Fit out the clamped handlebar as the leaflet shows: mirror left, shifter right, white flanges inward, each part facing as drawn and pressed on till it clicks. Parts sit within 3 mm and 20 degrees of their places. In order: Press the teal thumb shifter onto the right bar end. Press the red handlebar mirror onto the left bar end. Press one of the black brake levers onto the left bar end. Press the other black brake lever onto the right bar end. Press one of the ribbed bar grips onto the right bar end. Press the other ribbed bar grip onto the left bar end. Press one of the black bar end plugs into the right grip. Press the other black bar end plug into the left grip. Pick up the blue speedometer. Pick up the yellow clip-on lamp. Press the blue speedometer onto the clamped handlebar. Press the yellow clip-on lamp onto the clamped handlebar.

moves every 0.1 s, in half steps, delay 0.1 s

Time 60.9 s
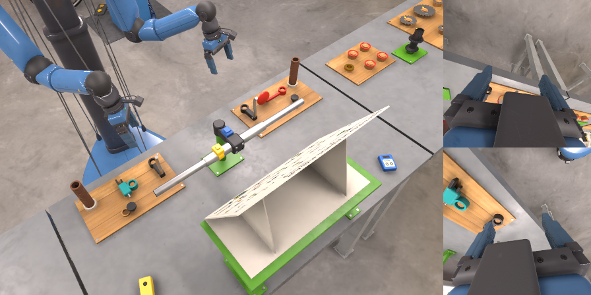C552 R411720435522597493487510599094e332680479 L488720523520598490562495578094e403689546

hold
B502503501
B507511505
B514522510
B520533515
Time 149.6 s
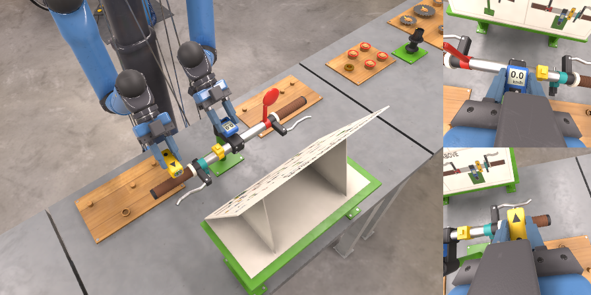C552 R456684378538572442419496442033e397697457 L494689411542571444419501441043e472695508

L500506500
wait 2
L500506500
L500514500
L500520500
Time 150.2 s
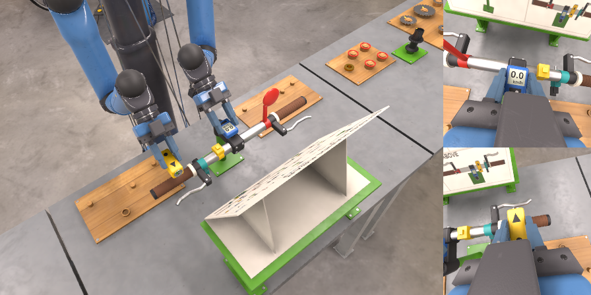C552 R456684378538572442419496442033e397697457 L494690412542571443419501441043e472695509

L500526500
hold
L502526499
hold
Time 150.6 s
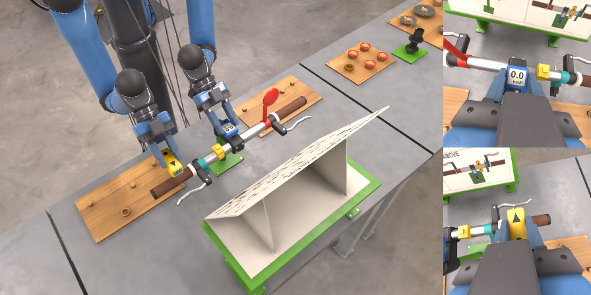C552 R456684378538572442419496442033e397697457 L494690412542570442419500441043e472695510

hold
L502514499
L502502499
L500496500
L500494500
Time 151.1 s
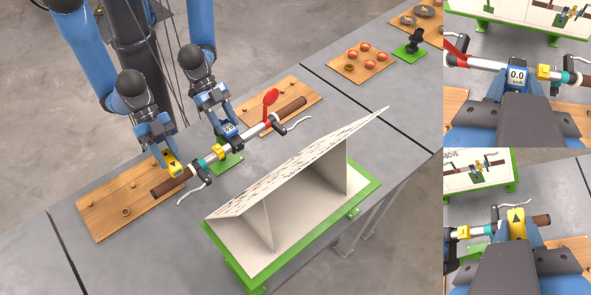C552 R456684378538572442419496442033e397697457 L494690412542570443419500441043e472695510

L500492500
hold
hold
hold
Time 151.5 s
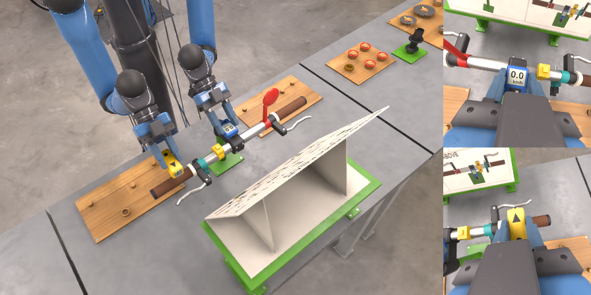C552 R456684378538572442419496442033e397697456 L494690412542571443419500441043e472695510

L500492500502500499515
hold
hold
hold
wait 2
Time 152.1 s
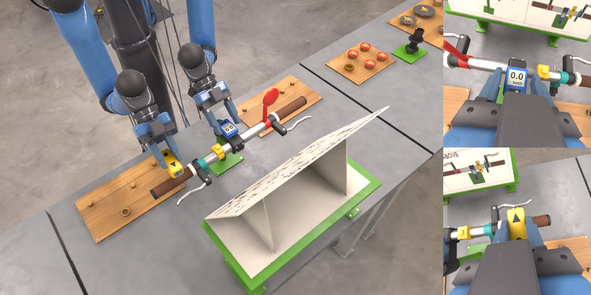C552 R456684378538572442419496442033e397697457 L494689412542571444419501441058e472695509

R506498503 L497496504500500500500
R519496510 L492488511
R539492522 L486476525
R560488536501500497500 L481466542
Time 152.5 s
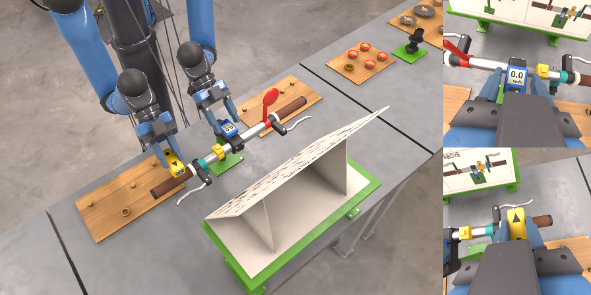C552 R458684378538572442419496442033e397697456 L494688412542571444419501441058e472695509

R575486544502498495500 L491476559
R584486548 L513502575
R584486548500498496500 L526520579
R582486547500498496500 L531526576
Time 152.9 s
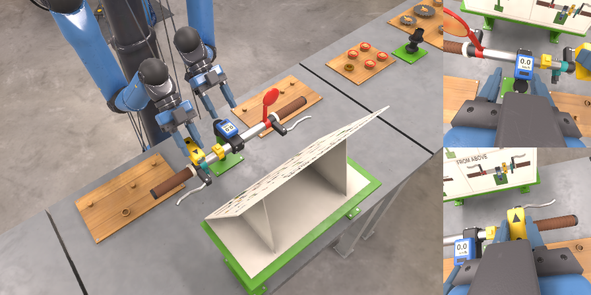C552 R473682387540572443419498441033e405695455 L492684425542571444419501441058e472697516

R565492538 L527524563
R536506521501498497500 L518516542
R514512509 L508508523
R503508501
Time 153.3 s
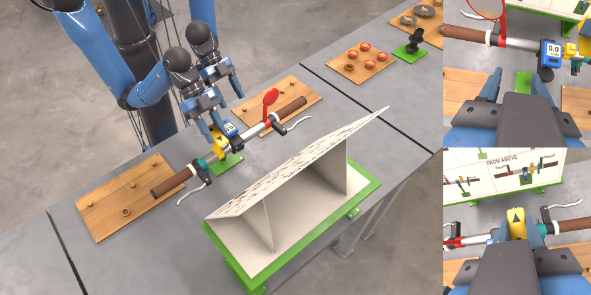C552 R487680395542571443420499441033e411694456 L498689439542571444419500441058e473698533

hold
hold
hold
L501500502
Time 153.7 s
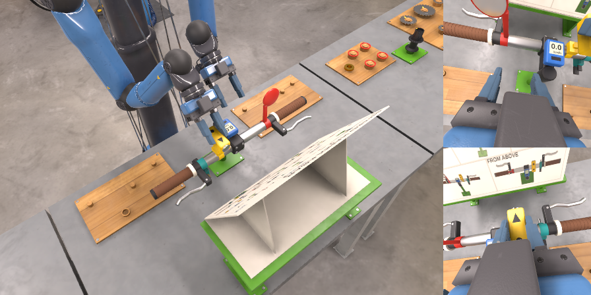C552 R488682395542571443420500440033e411694456 L498689439542571444419501441058e473698534

hold
R500498500
hold
hold
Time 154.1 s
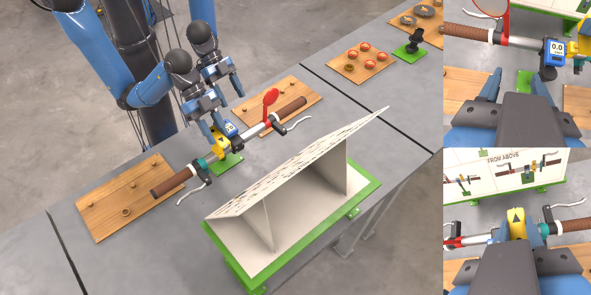C552 R488682395542571443420500440033e411694456 L499689440542571444419501441058e473698534

R501500502
hold
hold
R497508499500502500500
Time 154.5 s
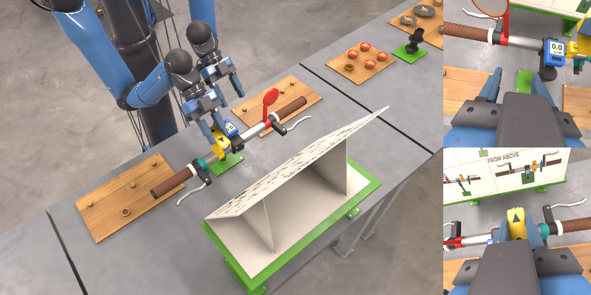C552 R488682395542571443420500440033e411694456 L499689439542571444419501441058e473698534

R496518500
R496520500
R498516501
R498514501
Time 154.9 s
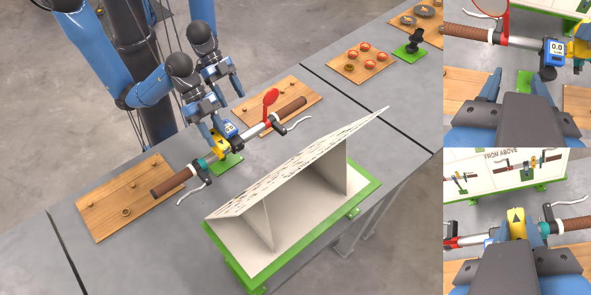C552 R487685395542571443419500441033e409695457 L498689439542571444419501441058e473698534

R501512502
R500508500
hold
hold
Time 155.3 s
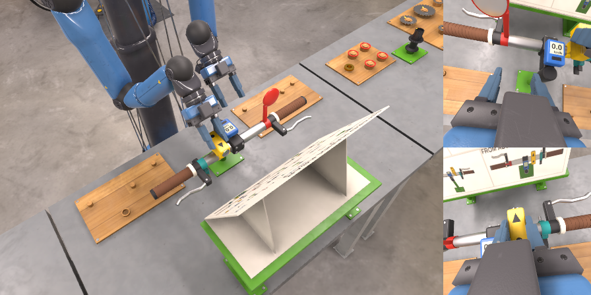C552 R487688395542571443419500441033e407695458 L498689439542571444419501441058e473698534

R501506502
R501512502
R501520502
R500526500504500503500
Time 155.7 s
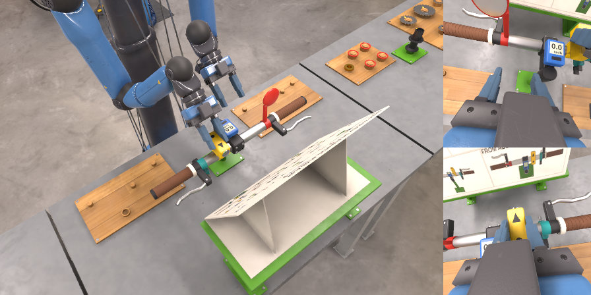C552 R487688395542570442419500441033e407695459 L498689440542571444419501441058e473698534

hold
hold
hold
hold
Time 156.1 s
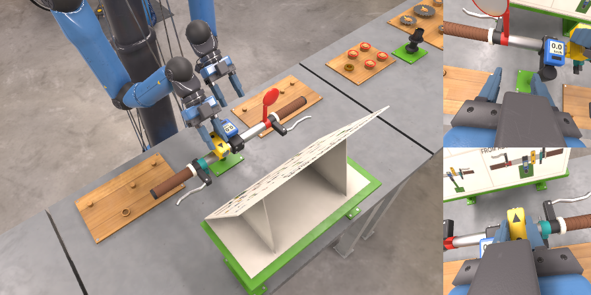C552 R487688395542570442419500441033e407695458 L498689440542571444419501441058e473698534

R501512502
R501502502
R501496502
R501492502
hold
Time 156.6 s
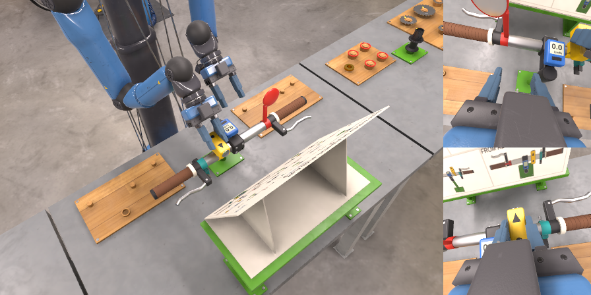C552 R487688395542570443419500441033e407696459 L499689439542571444419501441058e473699534

hold
R501492502501500502515
hold
hold
hold
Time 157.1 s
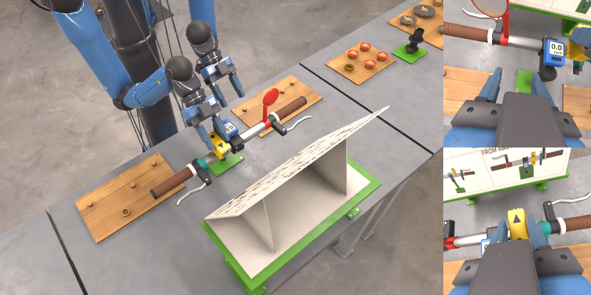C552 R487687395542570443419500441048e407695458 L498689439542571444419501441058e473698534

hold
hold
R497494504 L503502501
R492486511 L507504505
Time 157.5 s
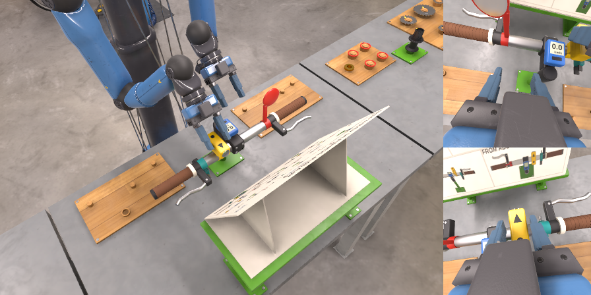C552 R487687395541571443419500441048e408695458 L499689439542571444419501441058e473698534

R481470519 L516510514
R468452526 L526516523
R457440514499500498500 L534522530
R449438484496500497500 L543526534
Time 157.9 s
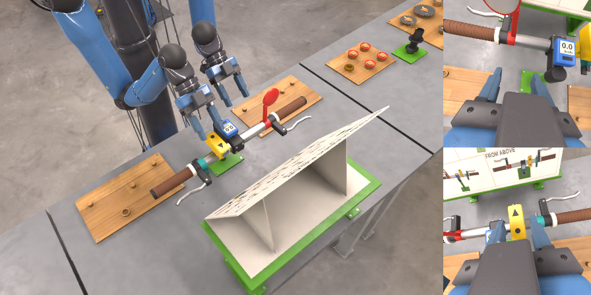C552 R482679399542571443419500441048e408695458 L503692443542571444419501441058e472698538

R444438462495500496500 L545526533
R444440455495500496500 L541524530
R454450461496500497500 L531520524
R469468476 L520514517
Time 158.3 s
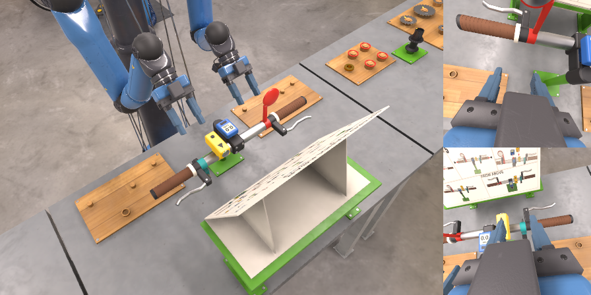C552 R470665392544567441420501441048e410694453 L512698450542571444419501441058e469697548

R483482489 L512506510
R494492497 L505502504
hold
hold
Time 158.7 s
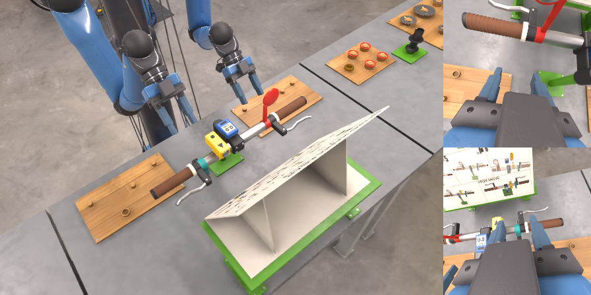C552 R467662390544567441420501441048e411692449 L515699452542571444419501441058e467697550

hold
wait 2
R499500498 L499500498
hold
hold
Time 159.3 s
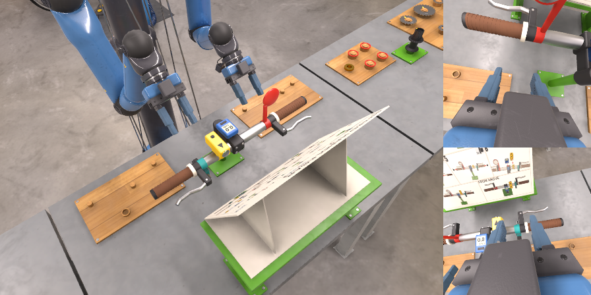C552 R467662390544567441419500441048e411692449 L514699451542571444419501441058e467697550

hold
hold
hold
hold
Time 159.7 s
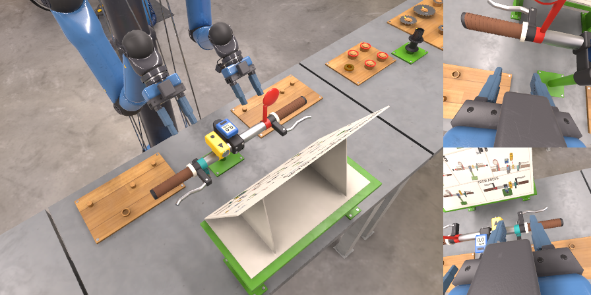C552 R467662389544567441419500441048e411692449 L514699451542571444419501441058e467697550

hold
hold
hold
hold
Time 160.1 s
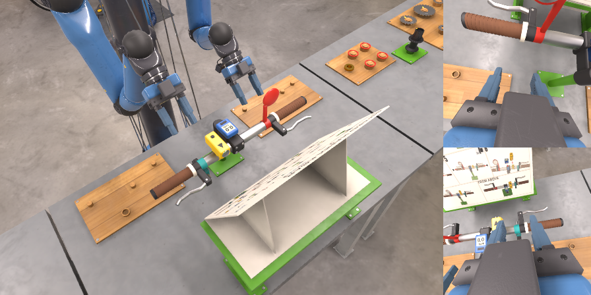C552 R467662389544567441419500441048e411692449 L514699451542571444419501441058e467697550

done
